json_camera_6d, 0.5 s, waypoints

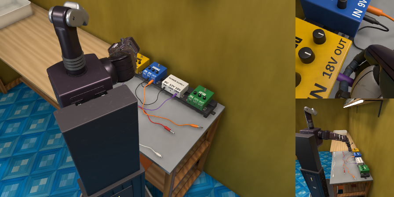R -113 -180 1646, 0 20 98, 69 71 -15, 0, tips 14 31 89, 15 48 91, 6 38 52, -9 36 47, -18 35 43. Base. Camera 1136, 0 -68 -73
{"arm": {"position": [-0.113, -0.180, 1.646], "rotation": [0.722, -0.677, 0.142, 0.692, 0.707, -0.145], "gripper": 0.000, "thumb": [0.014, 0.031, 0.089], "index": [0.015, 0.048, 0.091], "middle": [0.006, 0.038, 0.052], "ring": [-0.009, 0.036, 0.047], "little": [-0.018, 0.035, 0.043]}, "base": [0.000, 0.000, 0.000]}

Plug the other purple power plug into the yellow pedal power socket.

{"arm": {"position": [-0.112, -0.179, 1.648], "rotation": [0.720, -0.679, 0.143, 0.694, 0.706, -0.144], "gripper": 0.000, "thumb": [0.019, 0.052, 0.075], "index": [0.020, 0.026, 0.074], "middle": [0.006, 0.038, 0.053], "ring": [-0.009, 0.037, 0.047], "little": [-0.018, 0.035, 0.043]}, "base": [0.000, 0.000, 0.000]}
